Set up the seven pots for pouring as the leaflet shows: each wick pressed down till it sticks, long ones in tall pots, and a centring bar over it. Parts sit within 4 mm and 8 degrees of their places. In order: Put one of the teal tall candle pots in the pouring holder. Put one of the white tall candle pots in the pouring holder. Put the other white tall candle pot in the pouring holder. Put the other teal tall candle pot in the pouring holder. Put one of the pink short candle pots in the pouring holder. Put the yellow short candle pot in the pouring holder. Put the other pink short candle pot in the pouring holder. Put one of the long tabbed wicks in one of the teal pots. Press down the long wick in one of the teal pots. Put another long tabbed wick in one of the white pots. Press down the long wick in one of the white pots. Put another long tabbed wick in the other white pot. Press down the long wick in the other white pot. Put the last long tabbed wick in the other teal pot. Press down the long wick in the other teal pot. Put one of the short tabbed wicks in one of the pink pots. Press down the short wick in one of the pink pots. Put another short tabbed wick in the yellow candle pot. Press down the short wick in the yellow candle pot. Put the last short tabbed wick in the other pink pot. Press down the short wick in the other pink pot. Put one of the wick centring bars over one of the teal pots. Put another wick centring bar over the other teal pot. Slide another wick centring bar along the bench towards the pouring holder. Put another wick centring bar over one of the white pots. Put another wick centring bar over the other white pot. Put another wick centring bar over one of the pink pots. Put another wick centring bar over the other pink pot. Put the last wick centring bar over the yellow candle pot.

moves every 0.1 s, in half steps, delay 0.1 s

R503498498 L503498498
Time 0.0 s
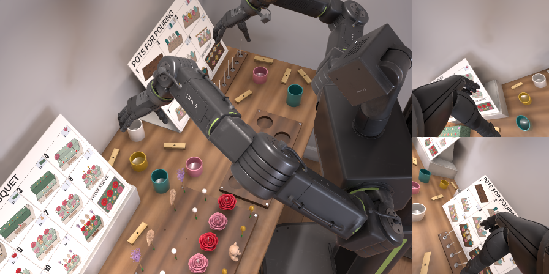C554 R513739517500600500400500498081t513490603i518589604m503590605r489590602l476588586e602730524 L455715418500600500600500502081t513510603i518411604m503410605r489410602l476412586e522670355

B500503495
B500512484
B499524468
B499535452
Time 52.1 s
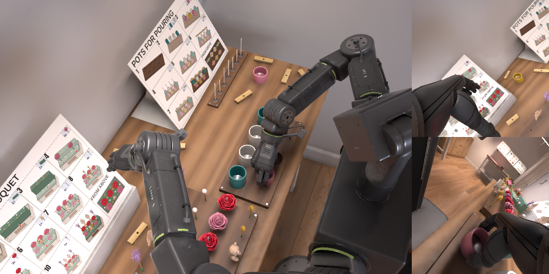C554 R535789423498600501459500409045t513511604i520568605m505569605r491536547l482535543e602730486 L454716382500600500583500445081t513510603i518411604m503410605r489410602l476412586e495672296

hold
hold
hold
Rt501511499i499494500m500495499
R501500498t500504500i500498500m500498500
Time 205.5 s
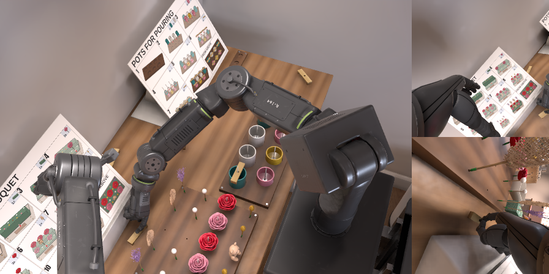C554 R435788392431572501534534412000t528566579i524593602m505534554r492531549l482531546e515712440 L426696357500600500583500444081t513510603i518411604m503410605r489410602l476412586e466652271

R525508548498502495500i502500500e528508521
R533506563498502495500i502499501e535504529
R537506574498502495500i503499501
R540506576497500492500
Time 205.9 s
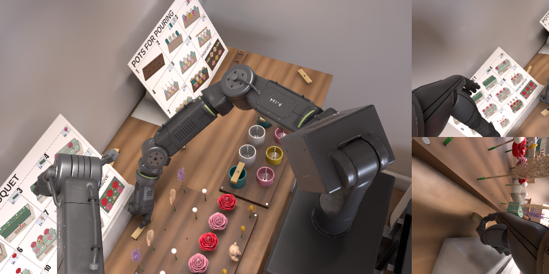C554 R439789399432574500534532411000t528566579i521593602m505534554r492531549l482531546e520713444 L426696357500600500583500444081t513510603i518411604m503410605r489410602l476412586e466652271

R539504578497500492500
R539504578499502493500
R539504578499502493500i505499500e539502524
R540506576499502493500i505499500e538500521
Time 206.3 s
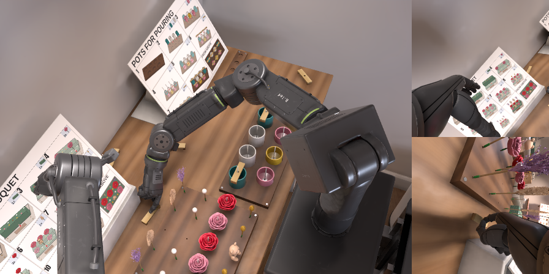C554 R445789412436577499534528410000t528566579i521594602m505534554r492531549l482531546e528714449 L426696357500600500583500444081t513510603i518411604m503410605r489410602l476412586e466652271

R540504576499500493500i506498500e533500519
R539506578499500493500i506497501e532502516
R541506579499500493500
R541506579499502493500i506496501
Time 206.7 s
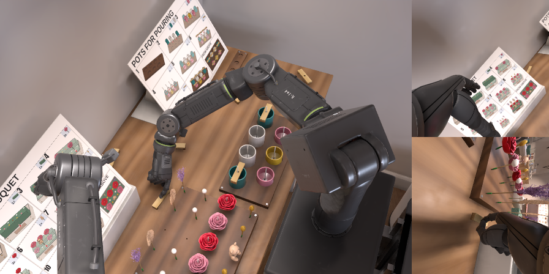C554 R452790424439579498535525410000t528566579i522594601m505534554r492531549l482531546e534714453 L426695357500600500583500444081t513510603i518411604m503410605r489410602l476412586e466652271

R545506576499502493500i507496501
R546506574499502493500i507496501
R550506570499500493500i507496501
R555506570499500493500e528496512
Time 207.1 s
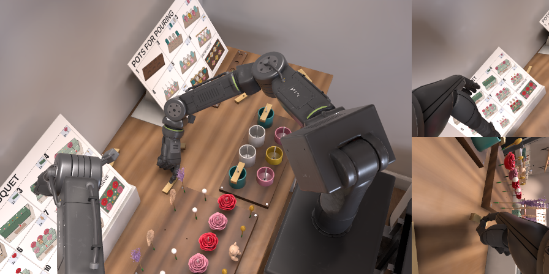C554 R459790436442582497535521409000t528566579i524593601m505534554r492531549l482531546e540715455 L426696357500600500583500444081t513510603i518411604m503410605r489410602l476412586e466652271

R556508566499500493500
R556508566499502493500
R549508558501502494500
R541508547501500494500
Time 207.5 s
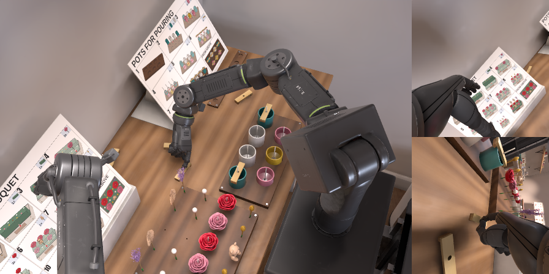C554 R467790447446584495535517408000t528566579i525592602m505534554r492531549l482531546e545714457 L426695357500600500583500444081t513510603i518411604m503410605r489410602l476412586e466652271

R528506529i505497501
hold
R506498505i504497501
R504488502
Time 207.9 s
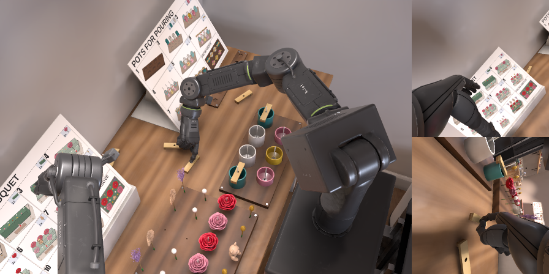C554 R472790451448585495535516408000t528566579i526593602m505534554r492531549l482531546e547714457 L426695357500600500583500444081t513510603i518411604m503410605r489410602l476412586e466652271

R502472501
R500458500
R501456498i498501500
R502464496i496502499
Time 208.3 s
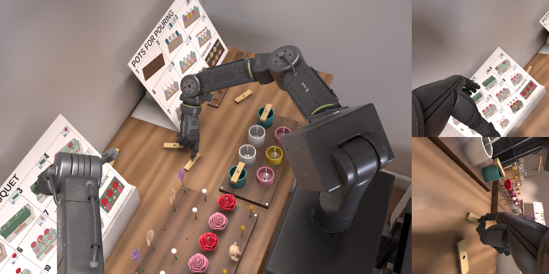C554 R472786452448585496535517408000t528566579i529589603m505534554r492531549l482531546e549712458 L426696358500600500583500444081t513510603i518411604m503410605r489410602l476412586e466652271

R502478496i496502499
hold
Ri499501500
Ri499501500
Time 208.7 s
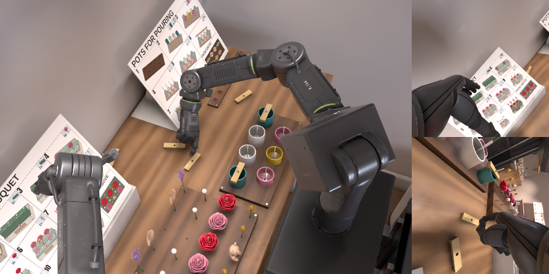C554 R472783452448585496535517408000t528566579i525591602m505534554r492531549l482531546e550711459 L426695357500600500583500444081t513510603i518411604m503410605r489410602l476412586e466652271

hold
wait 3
Rt499494507i499500501m500499504
Rt497477520i498499502m500500519r500501501
Rt492447526i497497502m500522544r500500501l500500501
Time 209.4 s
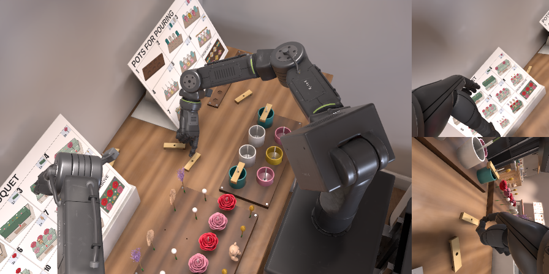C554 R472783452448585496535517408000t527560586i523593602m505532559r492531549l482531546e550711459 L426695357500600500583500444081t513510603i518411604m503410605r489410602l476412586e466652271

Rt489439520i497496502m500550547r500501504l501501502
Rt487444506m501550532r500502506
Rt491466497m501538510l501500502
Rt495483496m501518500l500500501
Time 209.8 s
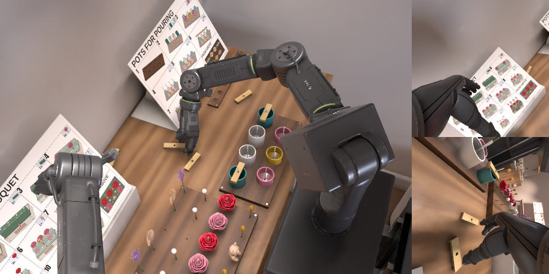C554 R472783452448585496535517408080t514494605i520589604m505583606r492533555l482532548e550711459 L426695357500600500583500444081t513510603i518411604m503410605r489410602l476412586e466652271

Rl500500501
hold
Rl500501501
Rt500504501i500499500m500499500
R498494499500504500500t500511501i500494501m500493500
R495488497501508498500t500516501i500488501m500488500e496490500
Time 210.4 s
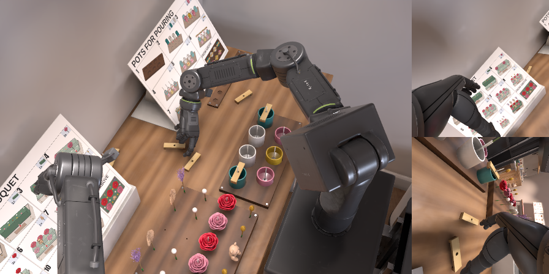C554 R472783452448585496535517408081t513491604i520588605m506589605r492534556l482533550e550711459 L426695357500600500583500444081t513510603i518411604m503410605r489410602l476412586e466652271

R484490496499520497500t500513500i500486500m500488500e487490500
R474494494498530495500t500511500i500488500m500488500
R464500491496540494500t500512500i500489500m500488500
R461502489495544493500t500508500i500488500m500488500
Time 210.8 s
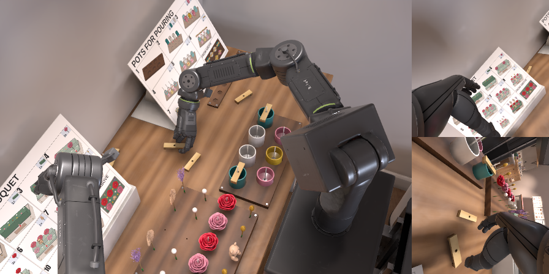C554 R468782452450586501524516404053t513508604i520572605m505574605r492534556l482533550e548709458 L426696357500600500583500444081t513510603i518411604m503410605r489410602l476412586e466652271

R458504490495548493500t500507500i500495500m500490500
R458504490495548493500t500504500i500495500m500495500
R458504490495548493500t500504499m500498499r500500499
R458504490494548495500t500499500i500499500m500499500
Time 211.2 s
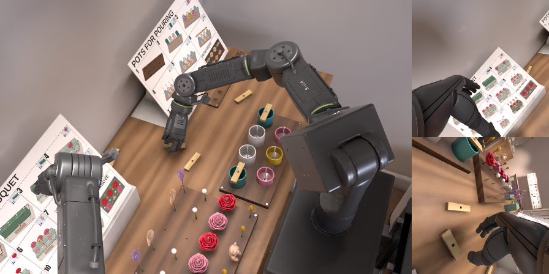C554 R461783451456589512498512401035t513516605i520564605m505563605r492534556l482533550e545710457 L426695357500600500583500444081t513510603i518411604m503410605r489410602l476412586e466652271

R456504489494548495500t500503500i499497500m500497500e471494490
R457504492493548496500t501513497i499492498m500492498r500500498l501500499e467492490
R455502491493548496500t500501500i500499500m500499500r500500501l501500500e470494489
R457504492493548496500m500502500r500500501e468494488
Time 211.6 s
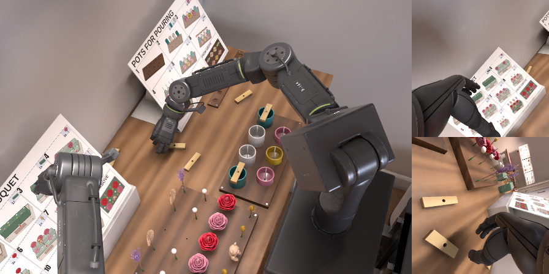C554 R454784450463591519471509405023t513523603i519558605m505558604r492534554l482533549e540709456 L426695357500600500583500444081t513510603i518411604m503410605r489410602l476412586e466652271

R457504492493548496500l500500501
R457502492492548498500
R457502492492548498500
R457504492491548500500t500499500
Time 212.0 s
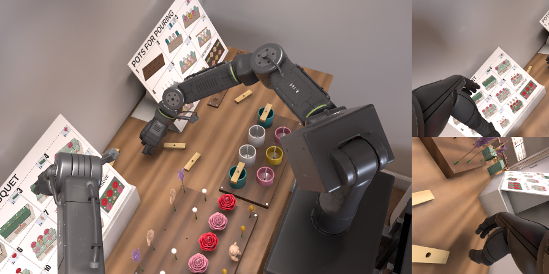C554 R447785449472593524446505416031t513518604i520562605m505562605r492534556l482533550e535707454 L426696357500600500583500444081t513510603i518411604m503410605r489410602l476412586e466652271

R457504492491548500500
R457504492491548500500
R456502494491548500500
R456504494493548501500e447482467
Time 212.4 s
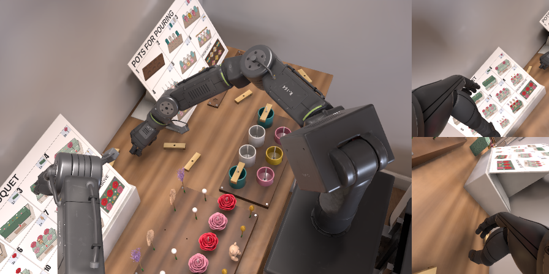C554 R440786448479594526425502434032t513517604i520562605m505562605r492534556l482533550e527705450 L426696357500600500583500444081t513510603i518411604m503410605r489410602l476412586e466652271

R457504492492548503500e441480462
R457504492492548503500e439480456
R459502493492546503500e434474449
R462504492492544503500e434474440
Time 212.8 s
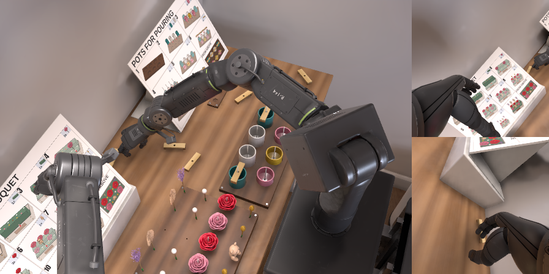C554 R432787447486596526410499457032t513517604i520562605m505562605r492534556l482533550e518701443 L426696357500600500583500444081t513510603i518411604m503410605r489410602l476412586e466652271

R463502493494544504500e439484443
R462502492493544505500e458510459 Le497502505
R459502493493546505500e477538475
R458502495494550508500e487554485
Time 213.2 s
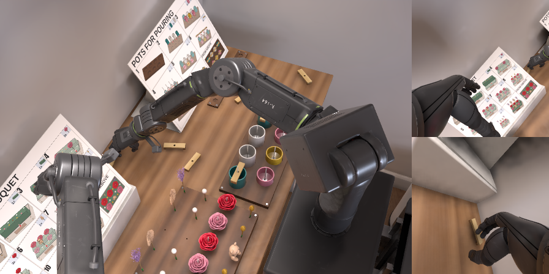C554 R426788446491596525402496480032t513517604i520562605m505562605r492534556l482533550e510700436 L426696357500600500583500444081t513510603i518411604m503410605r489410602l476412586e466652271

R459502497494550508500e490562484
R462504496496548509500e485562477
R466506496494544508500e481558471
R475510496496534507500e484546470
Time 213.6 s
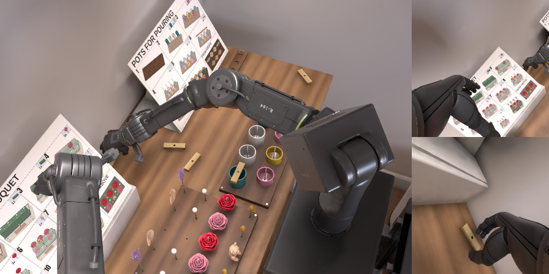C554 R419789445494597523401492508032t513517604i520562605m505562605r492534556l482533550e508710433 L426696357500600500583500444081t513510603i518411604m503410605r489410602l476412586e466652271

R484512496498522504500e487536471
hold
hold
hold
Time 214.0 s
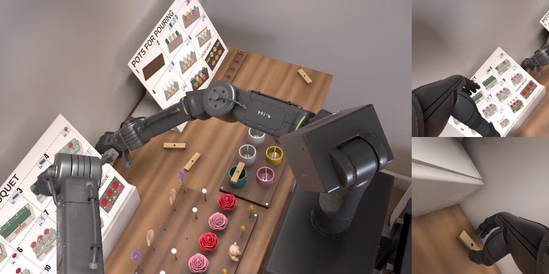C554 R415791445495597522403490521032t513517604i520562605m505562605r492534556l482533550e506714430 L426696357500600500583500444081t513510603i518411604m503410605r489410602l476412586e466652271

hold
R504506500
R504512500499500502500
R504518500
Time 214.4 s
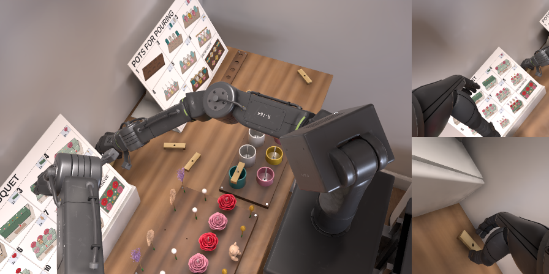C554 R415792445495597522403490521032t513517604i520562605m505562605r492534556l482533550e506715430 L426696357500600500583500444081t513510603i518411604m503410605r489410602l476412586e466652271

R504518500
R504514500
R504506500502500501500
hold
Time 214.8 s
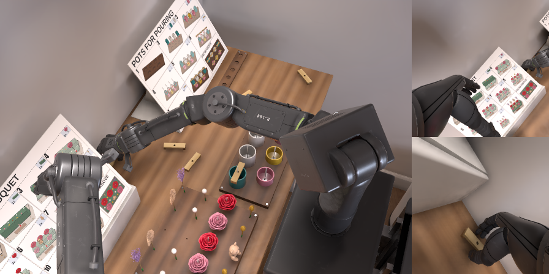C554 R415795446494597522403490521032t513517604i520562605m505562605r492534556l482533550e506717429 L426696357500600500583500444081t513510603i518411604m503410605r489410602l476412586e466652271

hold
hold
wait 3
R505496498
hold
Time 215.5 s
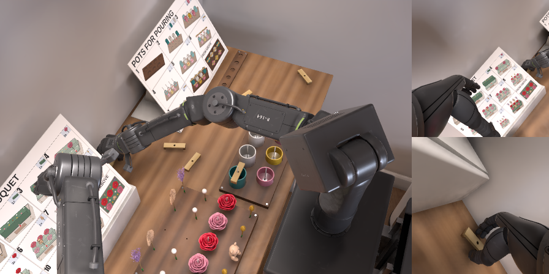C554 R416795445494597523403489521032t513517604i520562605m505562605r492534556l482533550e506717429 L426696357500600500583500444081t513510603i518411604m503410605r489410602l476412586e466652271

hold
hold
R504500497t500502500i500497500m500498500
Rt500505500i500495500m500492500
Ri500495500m500491500
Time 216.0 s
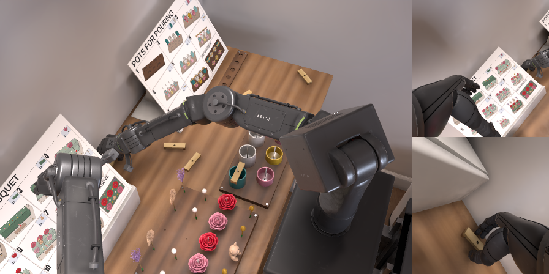C554 R416795445494597523403489521026t513520604i520558605m505558605r492534556l482533550e506717429 L426696357500600500583500444081t513510603i518411604m503410605r489410602l476412586e466652271

Rt500504500i500494500m500496500
Rt500503500i500495500m500496500
Rt500503500i500496500m500498500
Rt500504500
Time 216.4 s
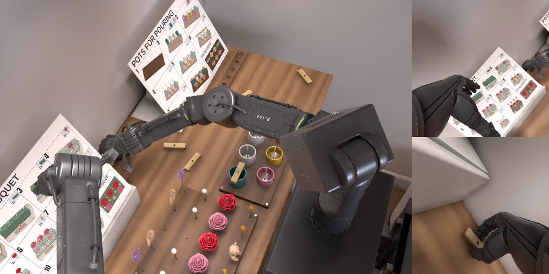C554 R416795445494597523403489521018t513523604i520553606m505553605r492534556l482533550e506717429 L426696357500600500583500444081t513510603i518411604m503410605r489410602l476412586e466652271

R504496500t500504499i499497499m500498499
R504484500t501515495i499492497m499493497r500500498l500500498
R507468499t502523491i498487495m499488495
R520440501500502500500m499490496r500500497l501500498
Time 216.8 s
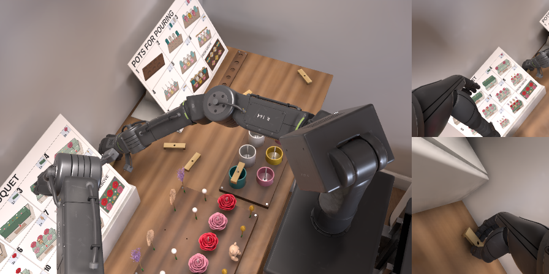C554 R416793445494597523403489521013t513526604i520551605m505552604r492534554l482533549e507715430 L426696357500600500583500444081t513510603i518411604m503410605r489410602l476412586e466652271

R537418503t502520492l501500498
R566414506500504500500t502519493i498489497r500500498e556420572
R597426508500504500500t501517494i498490497m500491496r500500498l500500498
R620450511500504500500t501514495i499491497m500493497r500500498l500500498
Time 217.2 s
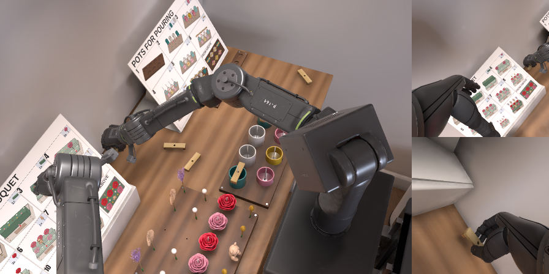C554 R424780446494597523403489523013t513526604i520551605m505551605r492533552l483533547e515703441 L426696357500600500583500444081t513510603i518411604m503410605r489410602l476412586e466652271

R631468511500506500500t501512497i499493498m500494498r500500498
R635480511t501510497i499494498m500496498r500500498l500500498e607476567
R637484512500506500500t500509498i499495499r500500498e614490559
R637486512501506498500t500508498i500496499m500497499r500501498l500501498e621504553
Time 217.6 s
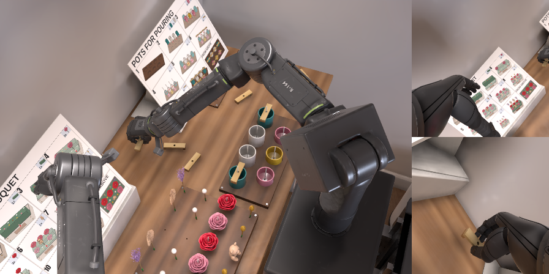C554 R446776449494597524404488526014t513525604i519551605m505551604r492533550l482533545e534698454 L426695357500600500583500444081t513510603i518411604m503410605r489410602l476412586e466652271

R637486512501506498500t500507498e627510545
R637486512501506498500e625506536
R637486512500506500500t501506498i499497499m500497499r499501499l500501500e628502526
R637486512500506500500e636508514
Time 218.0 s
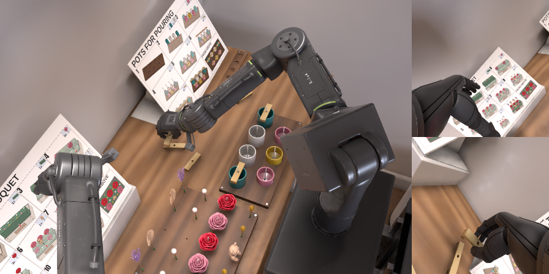C554 R468773451495597525405488529014t512524604i520551605m505552605r492534548l482534543e555700460 L426695357500600500583500444081t513510603i518411604m503410605r489410602l476412586e466652271

R637488512501506498500t501508498e643516504
R637488512501506498500t501511497i499495498m500495498r500501499
R637488512501506498500t501513497i499494498m500494498
R637486512501506498500i499493498r500501499l500500499
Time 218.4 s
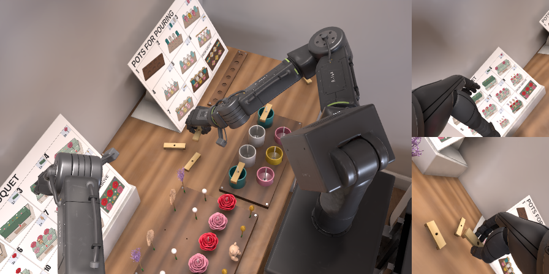C554 R490771454495597525406487532014t512525604i519551605m505551605r491535547l482535543e580702460 L426696357500600500583500444081t513510603i518411604m503410605r489410602l476412586e466652271

R637488512501506498500t502514496m500493497
R637486512501506498500t501512496m500494497
R635486511500506500500t501510497i500494498m499495498
R631486511501506498500t501508498i500495499m499496499
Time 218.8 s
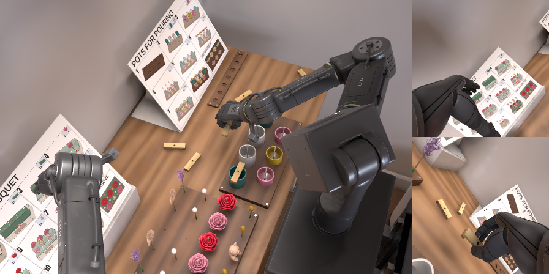C554 R513769456496597526407487535014t513525604i520551605m506551605r491536547l482535543e607704450 L426695357500600500583500444081t513510603i518411604m503410605r489410602l476412586e466652271

R621490509501506498500t501507498i500496499m499497499e621494404
R590500507e584494426
R556510503t501506499i499497499m500497499r500500501l501500501
R527512500t501505499
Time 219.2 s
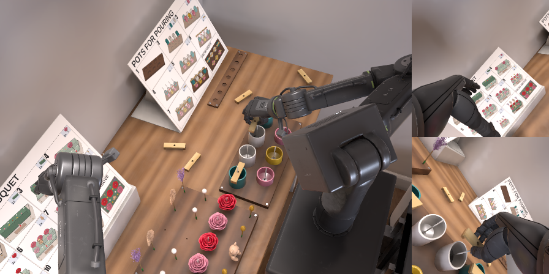C554 R530769458497596526408487537014t513524604i520551606m505551605r491536547l482535543e623704437 L426695357500600500583500444081t513510603i518411604m503410605r489410602l476412586e466652271

Rr500500502l501500502
Rm500498499
Ri500498499
Rt500505499r500499501l500499501
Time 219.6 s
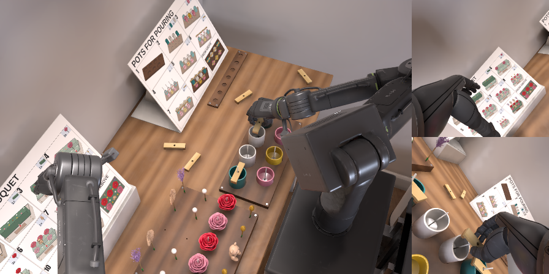C554 R531770458498596526408488537015t513524604i520551606m505551605r492536549l482535544e624704436 L426696357500600500583500444081t513510603i518411604m503410605r489410602l476412586e466652271

hold
R501500498t500507498i499497499
R500500500t501509498i499496499m500497499r500500499l500500499
R495500502497502496500r500501499l500501499
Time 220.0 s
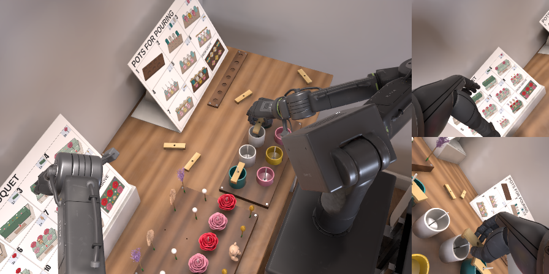C554 R531770458498596526408488537014t513524604i520551605m505551605r492535549l482534545e624704436 L426696357500600500583500444081t513510603i518411604m503410605r489410602l476412586e466652271

R490502502494504490500t501509498i499495499m500496499r500501498
R491504500m500496498l500501499
R496506500t501508498
R501506498t500506499i500496499m500497499
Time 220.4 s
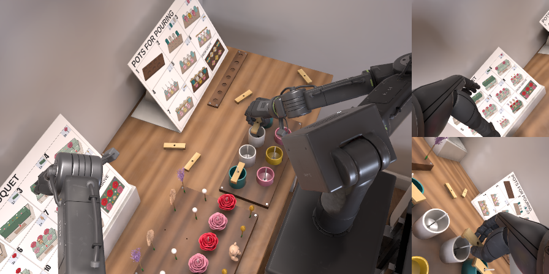C554 R529771459503597523408493539014t513524604i520551606m506551605r492536548l481535543e621703439 L426696357500600500583500444081t513510603i518411604m503410605r489410602l476412586e466652271

R502508496t500505499i500497499
R502516496m500498500r500500501l501499501
R501524498t501504499i500498499r500499502
R501532498t501503499i500499499m500499499l501499502
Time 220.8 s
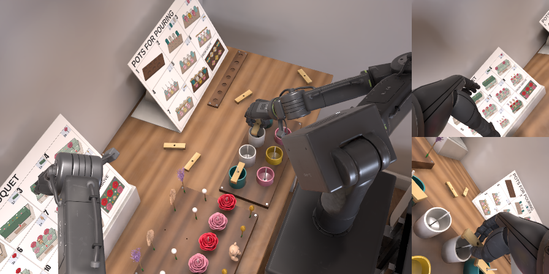C554 R530773458502597524408493539015t513524605i520551605m506552606r492535549l482534544e620704440 L426695357500600500583500444081t513510603i518411604m503410605r489410602l476412586e466652271

R501536498t501502499r500499503l500499502
R501532498l500500502
R501526498t500506498i499497499m499498499
Rt501511497i499495499m499496498
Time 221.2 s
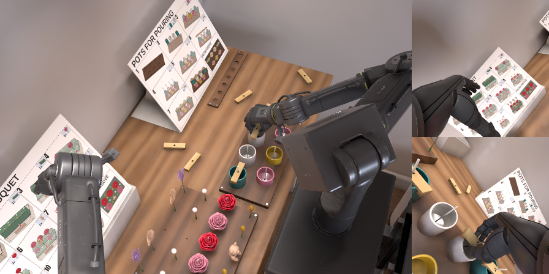C554 R529779458502597523408493539015t513523604i520551605m506552605r492534551l482534546e618705442 L426696357500600500583500444081t513510603i518411604m503410605r489410602l476412586e466652271

Rt501517495i498492498m499493497r500501498l500500499
Rt502519494i498491497m500491496l500500498
hold
Rt501516495i499491497m500492497r500500498l501501498
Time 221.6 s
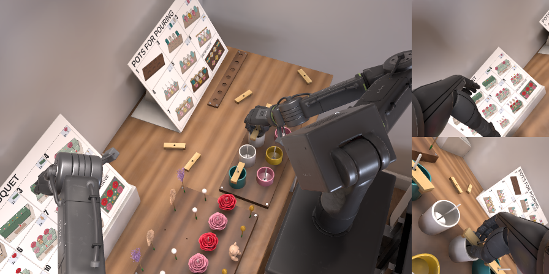C554 R529780459502597524408493539013t513525604i519551605m506551604r492535549l482534545e617705442 L426696357500600500583500444081t513510603i518411604m503410605r489410602l476412586e466652271

Rt501515495i499492497m499493497
Rt501513496i499493498m499494498r500501498
Rt501512497i499494498m499495498l500501499
R499500497t501510497i500495498
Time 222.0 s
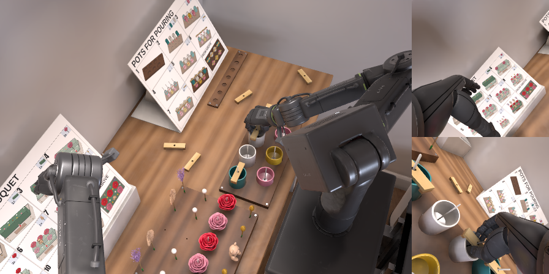C554 R529780459502597524408493539013t513525604i519551605m505551605r492536548l482535543e617705442 L426696357500600500583500444081t513510603i518411604m503410605r489410602l476412586e466652271

R497500496t501509498i500495499m500496499
Rt500508498i500496499
Rm500497499
Rt500508498i499497499
